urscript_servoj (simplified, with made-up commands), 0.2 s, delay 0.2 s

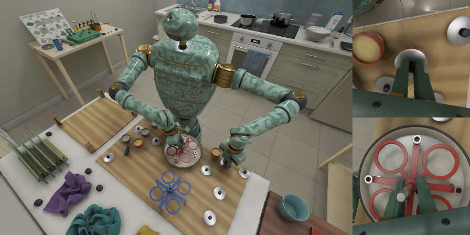R joints 89 -1 -91 86 -112 76 -44, 397 161 73, -12 41 -91, 95 31 1, 18. L joints 111 83 -113 122 114 -95 37, 379 391 70, 2 0 -100, 50 86 0, 10. Torso joints 298. Base. Camera 808 335 773, -60 -31 -74, -46 89 0
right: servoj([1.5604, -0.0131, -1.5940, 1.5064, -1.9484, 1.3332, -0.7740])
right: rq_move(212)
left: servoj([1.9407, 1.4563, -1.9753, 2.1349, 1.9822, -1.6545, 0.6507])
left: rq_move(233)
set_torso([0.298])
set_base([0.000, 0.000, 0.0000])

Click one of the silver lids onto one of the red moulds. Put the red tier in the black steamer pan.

right: servoj([1.5602, -0.0189, -1.5959, 1.4888, -1.9340, 1.3397, -0.8005])
right: rq_move(255)
left: servoj([1.9303, 1.4525, -1.9833, 2.1299, 1.9714, -1.6395, 0.6449])
left: rq_move(255)
set_torso([0.297])
set_base([0.000, 0.000, -0.0001])
